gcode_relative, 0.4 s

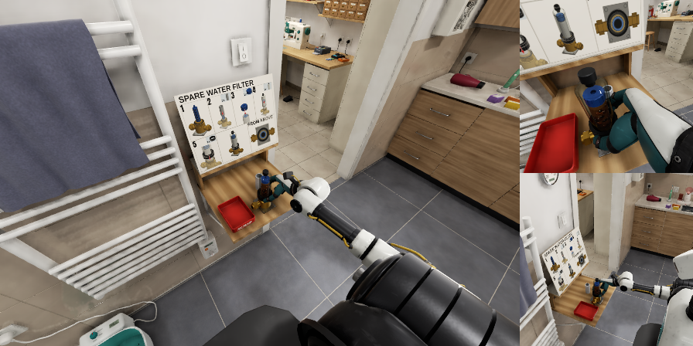R 487 -375 69, 38 60 -71, 84 -54 0, 53, tips 15 12 124, 24 81 126, 7 81 125, -10 42 56, -22 41 51. Base. Head -35 43. Camera 69 -53 684, 59 -41 -69, -57 -82 1

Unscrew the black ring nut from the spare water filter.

G91 G1 X1.3 Y-1.1 Z-0.2 A0.0 B0.4 C22.2 S38.9
